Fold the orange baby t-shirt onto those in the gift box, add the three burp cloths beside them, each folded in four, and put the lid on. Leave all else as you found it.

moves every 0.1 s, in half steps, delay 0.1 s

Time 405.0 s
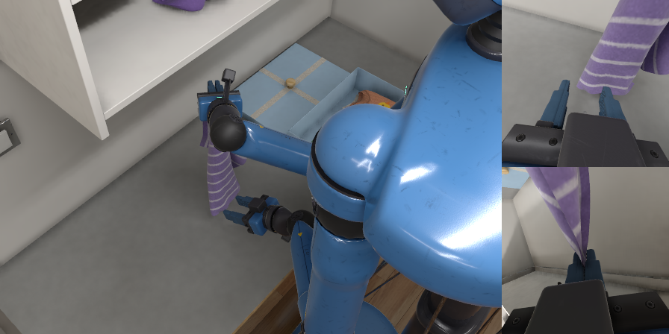C552 R480727487484533593401494485006e563739438 L492803450426545550556500583045e539749345

R497500496498526502500 L523512514500490500500
R495498497498526502500 L523512516500490500500
R495498497498526502500 L521510516500490500500
R496500499500522502500 L519510515500490500500
R498500498500518500500 L516508511500492500500
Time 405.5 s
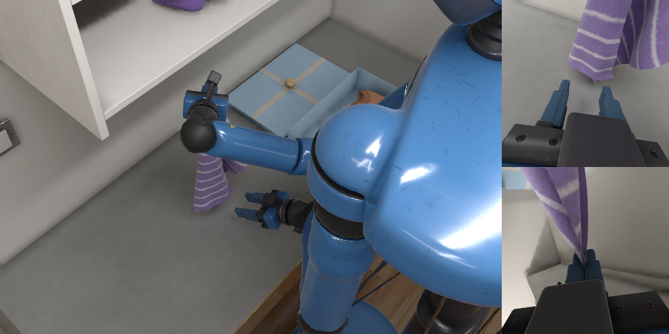C552 R479727486507534594401492510006e551730437 L499806454421544543547500588045e538750355

R498500498498512500500 L512504508500494500500
R500498498498506500500 L507502505
hold
R500498500
hold
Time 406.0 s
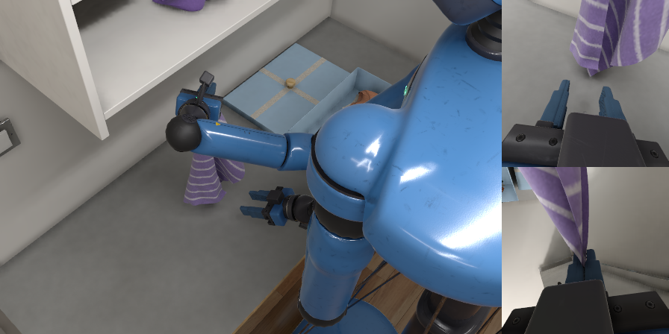C552 R479727486516534593402492520006e546726437 L501807456419544539543500590045e539750360

hold
R500500500
hold
hold
hold
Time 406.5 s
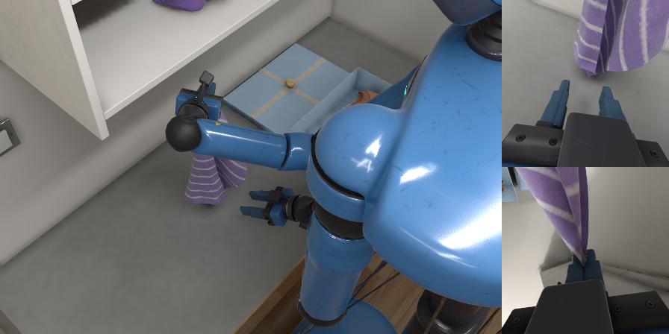C552 R478727486516534593402492520006e546726437 L501807456419544539543500590045e539750360

hold
hold
hold
hold
hold
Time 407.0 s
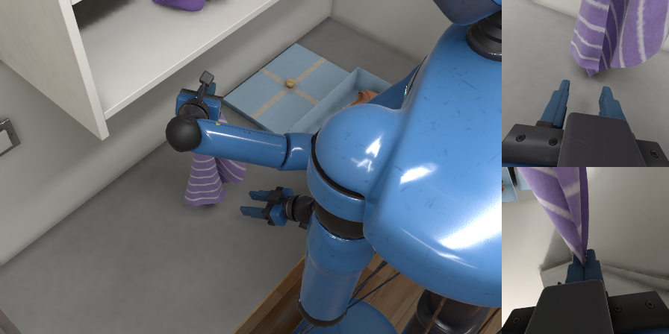C552 R478727486516534593402492520006e546726437 L501807456419544539543500590045e539750360

hold
hold
hold
hold
hold
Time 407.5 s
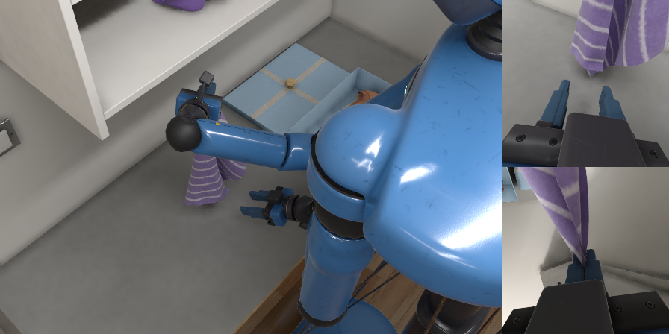C552 R478727486516534593402492520006e546726437 L501807456419544539543500590045e539750360

hold
hold
hold
hold
hold
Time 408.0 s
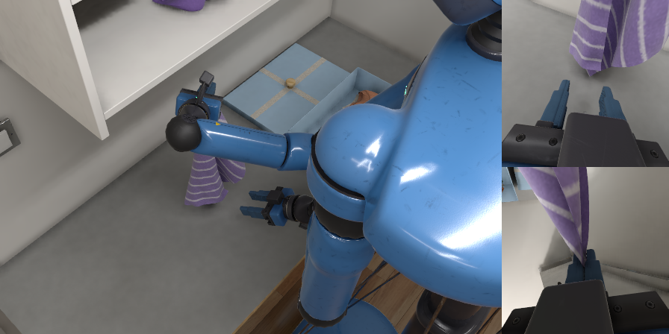C552 R478727486516534593402492520006e546726437 L501807456419544539543500590045e539750360

hold
hold
hold
hold
hold
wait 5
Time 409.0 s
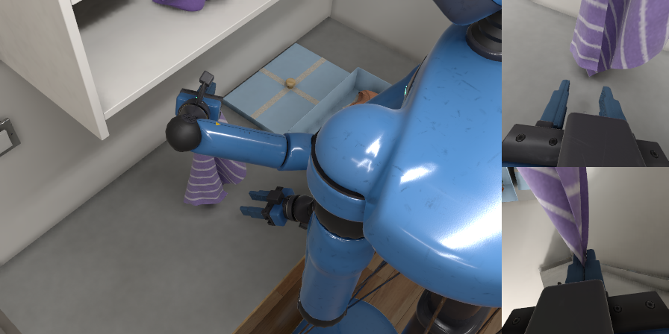C552 R478727486516534593402492520006e546726437 L501807456419544539543500590045e539750360

hold
hold
L498500502500496498513
L497502507497492494500
L496504509497488492500
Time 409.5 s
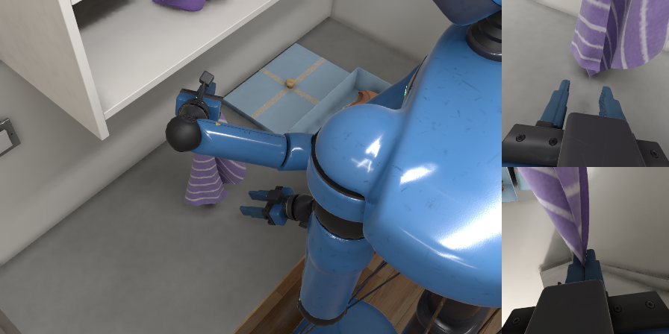C552 R478727486516534593402492520006e546726437 L501807457419546536541500591053e539750362

L492506514496484491500
L490508514496480491500
L488506514496480491500
L484506515496478491500
L483508515499478492500
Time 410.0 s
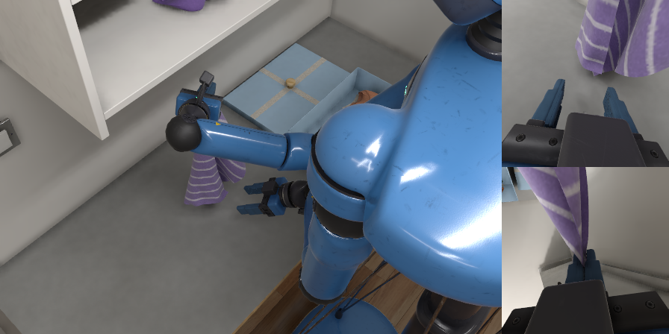C552 R478727486516534593402492520006e546726437 L498809461418554520524500597058e540749375

L480510514499478492500
L478510512499476492500
L476510513499476494500
L474510513499476496500
L472510513500478498500
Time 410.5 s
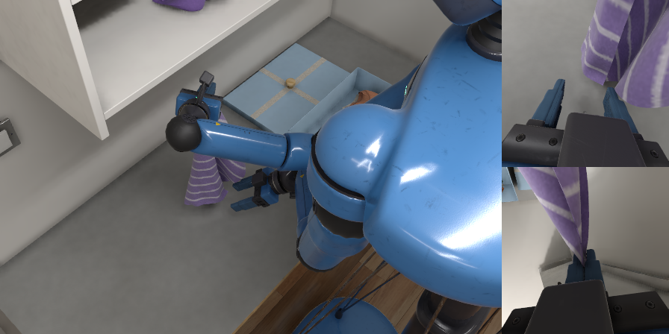C552 R478727486516534593402492520006e546726437 L491812464419558501501500600058e539745391

L474510513500480500500
L475510509500484500500
L475508507500488498500
L481506506500492498500
L484504503502494500500
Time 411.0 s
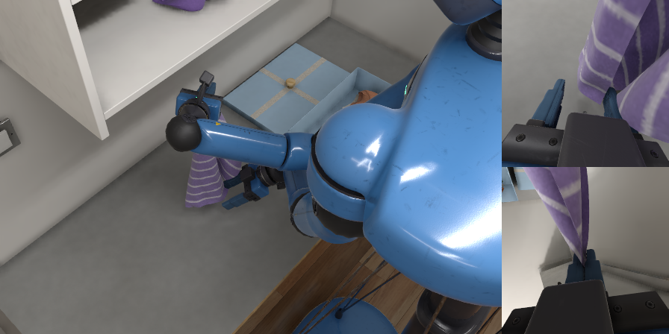C552 R478727486516534593402492520006e546726437 L484815467420559489487501599058e536738406

L492502501
hold
hold
hold
hold
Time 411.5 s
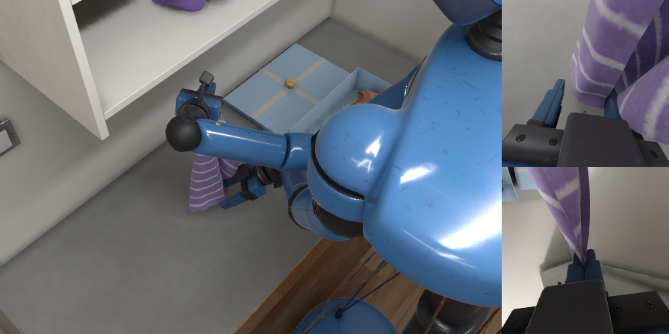C552 R478727486516534593402492520006e546726437 L483815467420559489486500599058e535737407

hold
hold
hold
hold
hold
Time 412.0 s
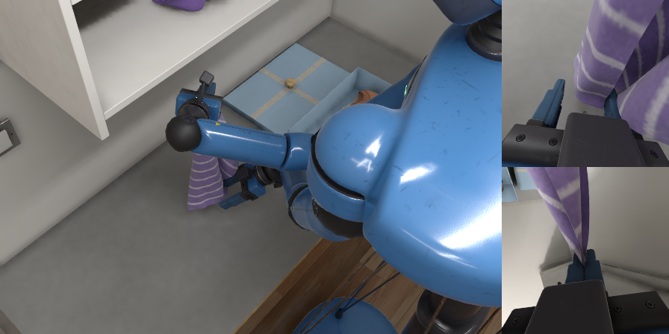C552 R478727486516534593402492520006e546726437 L483815467420559489486500599058e535737407

hold
hold
hold
hold
L502500498
L501500494
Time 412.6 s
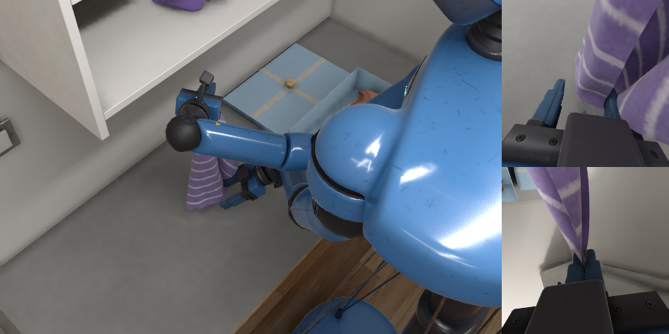C552 R478727486516534593402492520006e546726437 L483815467420559489486500599058e535737407

L501500492
L502500489
L502498487
L502498487
L502500487
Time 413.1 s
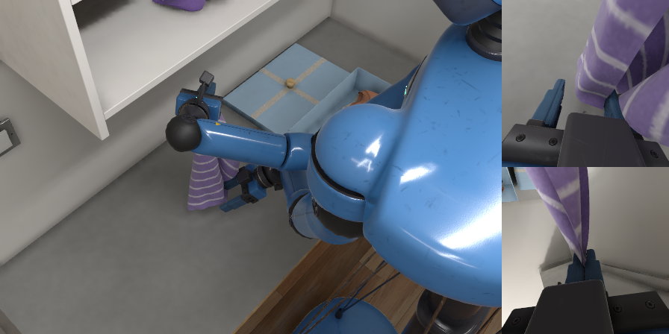C552 R478727486516534593402492520006e546726437 L484815464420559489486500599058e536740402

L502500487
L502500487
L502498489
L502500491
L501500494
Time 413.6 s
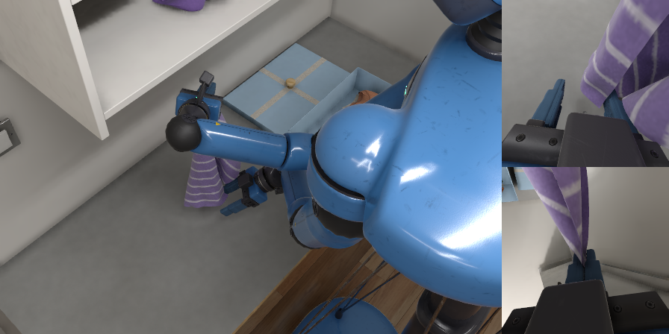C552 R478727486516534593402492520006e546726437 L484815461420559489486500599058e536742398

hold
hold
hold
hold
hold
hold
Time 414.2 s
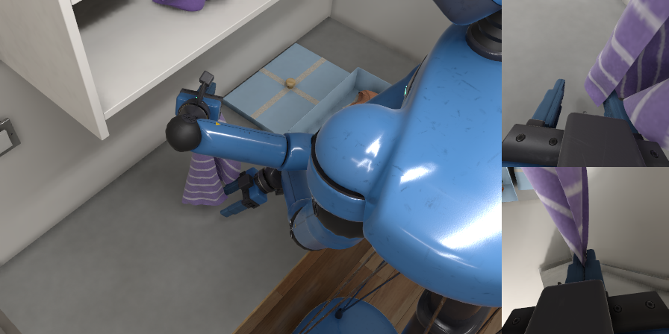C552 R478727486516534593402492520006e546726437 L484815461420559489486500599058e536742398

hold
hold
hold
hold
hold
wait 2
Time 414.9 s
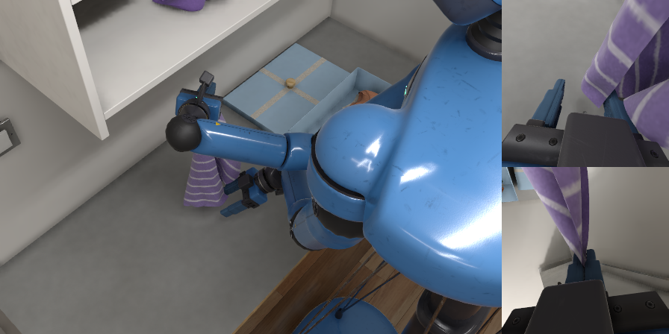C552 R478727486516534593402492520006e546726437 L484815461420559489486500599058e536742398

hold
hold
hold
hold
hold
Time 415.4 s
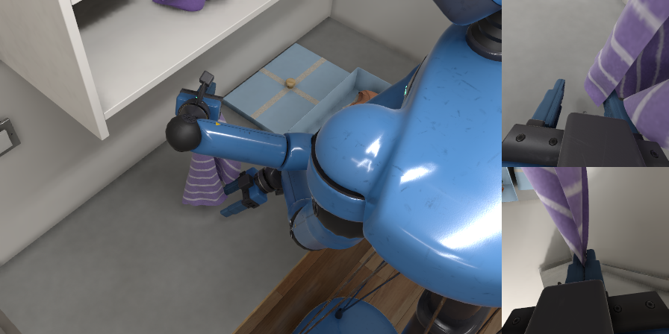C552 R478727486516534593402492520006e546726437 L484815461420559489486500599058e536742398

L500500498500500500460
L498502498500500500460
L496504499500500500460
L496502499500500500460
L498500500500500500464
hold
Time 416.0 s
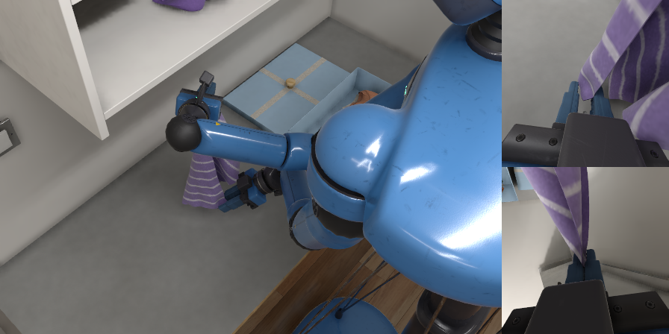C552 R478727486516534593402492520006e546726437 L483816460420559489486500599016e536742398

hold
hold
hold
hold
hold
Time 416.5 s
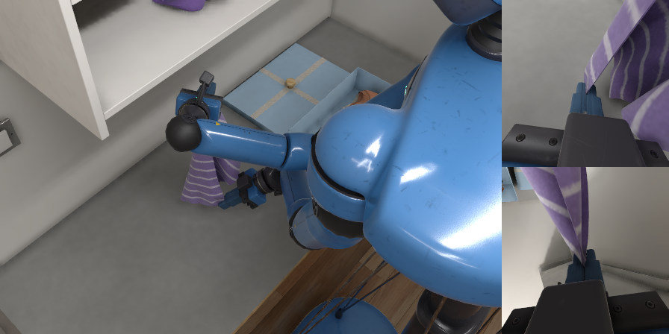C552 R478727486516534593402492520006e546726437 L483816461420559489486500599002e536742398

hold
hold
hold
hold
hold
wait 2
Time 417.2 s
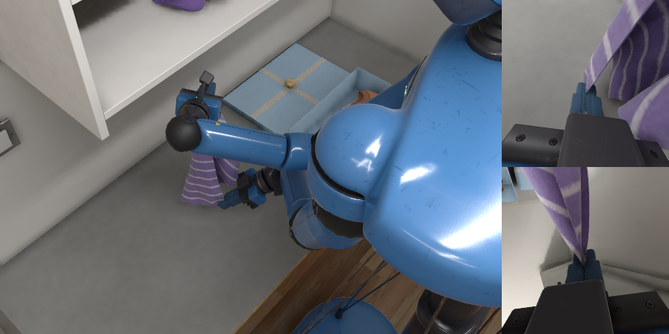C552 R478727486516534593402492520006e546726437 L483816461420559489486500599002e536742398

hold
hold
hold
hold
hold
hold
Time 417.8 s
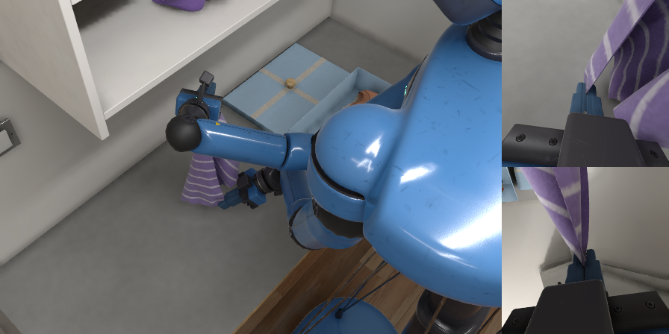C552 R478727486516534593402492520006e546726437 L483816461420559489486500599002e536742398

L500498498498500500500
R504500501500500502500 L499496496496504499500
R509502502498502502500 L497494494494508499500
R513504504496502503500 L492490491489512498500
R517506505496500503500 L492486489487516496500
R521508506497500505500 L492484487485518497500
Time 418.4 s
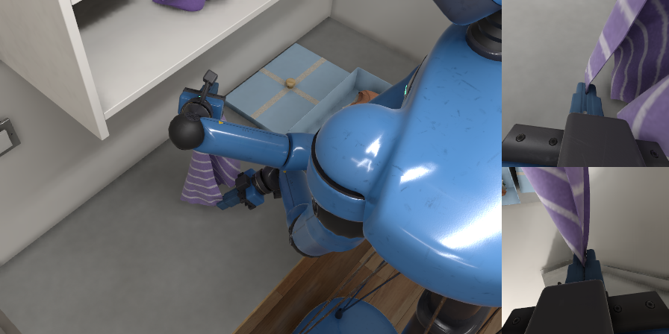C552 R480728487516536592403491521006e547727438 L482814459420560491493507600002e536743394

R522506508495502505500 L492484487483520497500
R522508508494504503500 L490484488481520497500
R521508506494502503500 L490484488481520497500
R521508506493502505500 L490482488483520495500
R522508508493502505500 L492482487483520495500
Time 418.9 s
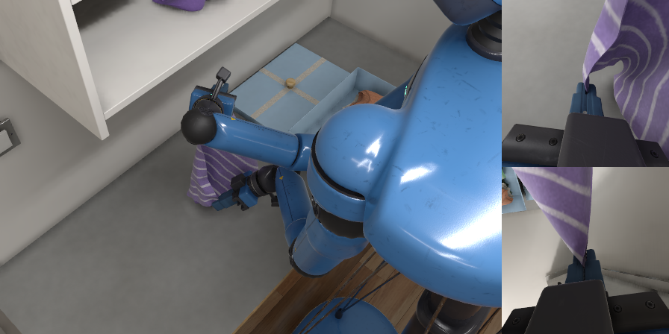C552 R487730489516542589403487523006e553732440 L479809455422562496515524596002e535747383

R522510508495502505500 L492482487483518497500
R523510506495502505500 L492482487483518497500
R521508506495502505500 L492482487483520497500
R522510508494502503500 L492482487483520497500
R522510508494502503500 L492482487483518497500
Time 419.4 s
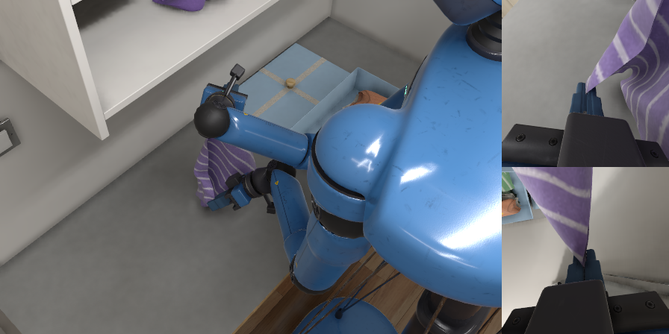C552 R493733491515548587404485525006e558736441 L477804452424565500533538586002e536749375

R521510506493502505500 L492482489483518497500
R521510506493502505500 L494482489483520497500
R522510508495502505500 L494480489485520497500
R524512508495502505500 L494480489485518497500
R524512508493502505500 L494482489483518497500
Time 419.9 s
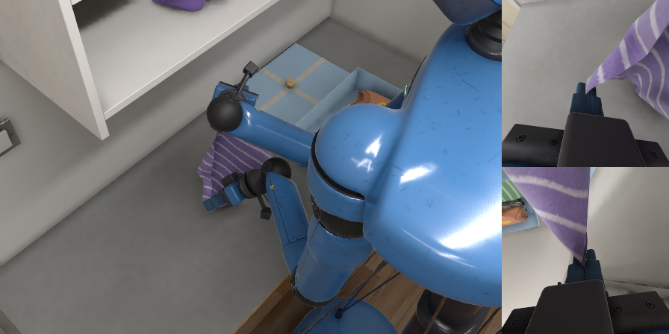C552 R499736493514553583406482528006e563739443 L475799449426568504549549572002e536750369

R524512508493502505500 L494482487483520497500
R522512508495502505500 L492480487483520497500
R522512508495502505500 L492480487483520497500
R524514508493502505500 L494480487483520497500
R524514508493502505500 L494480487483520495500
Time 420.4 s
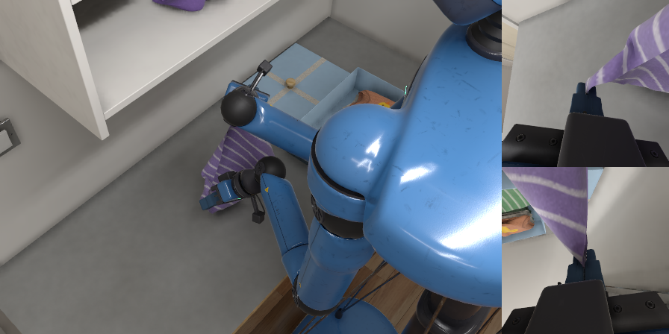C552 R505740495512559580407478530006e569742444 L473794445430571507563557553002e537750365

R524514508493502505500 L494480487481520495500
R522514508493502505500 L494480487481520497500
R521514506493502505500 L496480489483520497500
R521514506495502505500 L496480489483518497500
R522514508495502505500 L496480489481518495500
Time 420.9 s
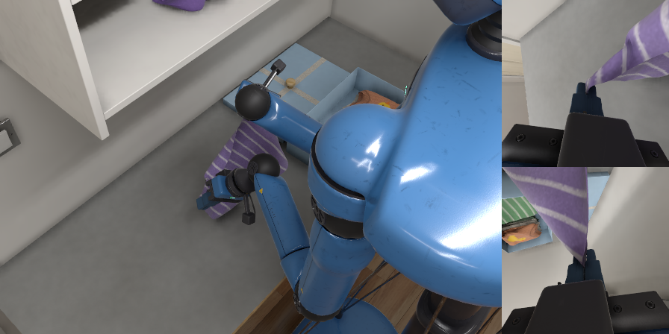C552 R511744497511565575409476533006e575744446 L471788442434575507573562530002e537750363

R522514508493502505500 L496480491481520495500
R521516506493502505500 L499478492483520495500
R521516506493502505500 L499480492483518497500
R521514506493502505500 L501480494483518497500
R519514505493502505500 L503478493485518495500
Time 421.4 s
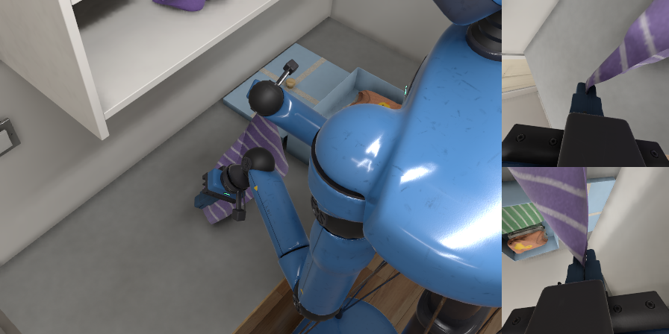C552 R517748500508570571411474537006e581746447 L471783440438579506579561505002e537750363

R519514505493502505500 L503478495485518495500
R519514505491502506500 L503478495483518495500
R517516505491502506500 L503478495483518495500
R517516505493502505500 L503478495483518497500
R519514505493502507500 L503480495483518497500
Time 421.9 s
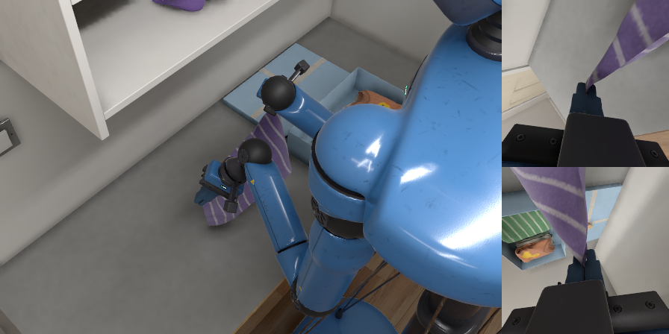C552 R522753501506576565413472540006e586748447 L472777438443582504580557482002e536750366

R517514503491502508500 L505480495483520495500
R517514503491502506500 L505478495483520495500
R517516503493502505500 L505478495483520497500
R515516503493502507500 L505478495483520497500
R517516503491502508500 L505478495483520495500
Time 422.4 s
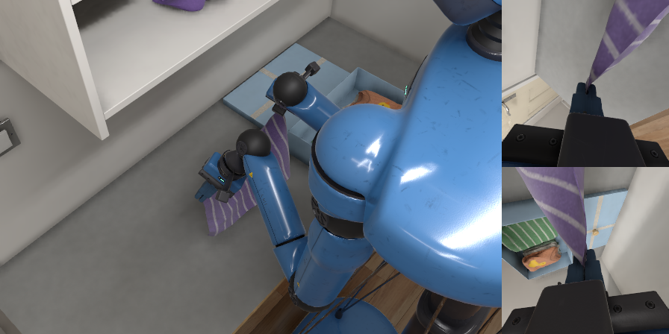C552 R527757502502581559416469544006e592749447 L473771437447585501577549458002e535750368

R514514501491502506500 L505478493483520495500
R515514503491504506500 L505478493483520497500
R515516503491504508500 L505478495483520497500
R514514501493502507500 L505478495483518497500
R512512500493502505500 L505480495485516497500
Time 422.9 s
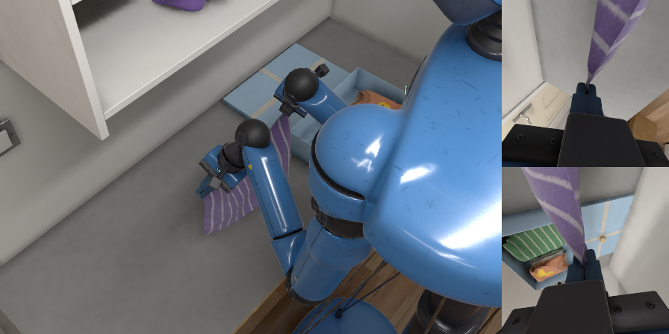C552 R530761503498585553419468549006e596749447 L474766436450586498569539439002e534749371

R508510501494502503500 L505484495487512496500
R506508501496500503500 L504490497491510498500
L502496500496506499500
hold
hold
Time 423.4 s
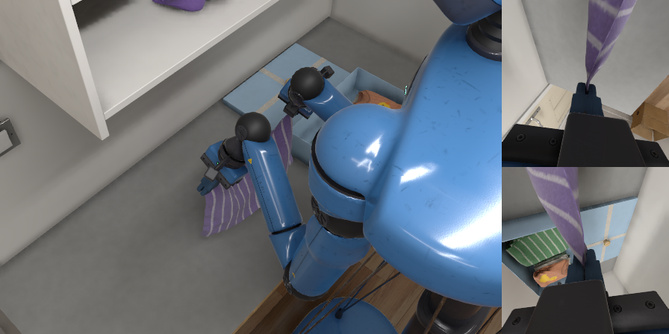C552 R532763503496587549420468550006e599750446 L475763435451587495564532430002e533749373

hold
hold
hold
hold
hold
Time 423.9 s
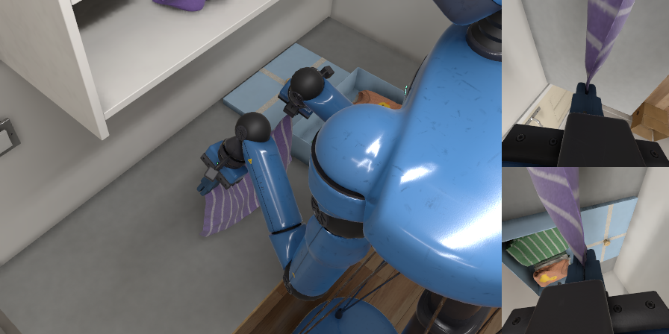C552 R532763503496587550420468550006e599750446 L475763435451587495564532430002e533749373

L500498498
hold
hold
hold
hold
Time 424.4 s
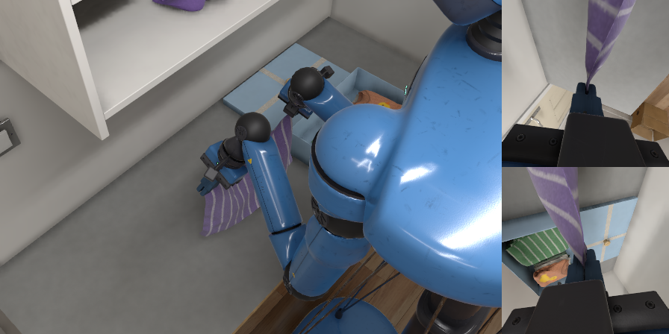C552 R532763503496587550420468550006e599750446 L475763435451587495564532430002e533749373

hold
hold
hold
hold
hold
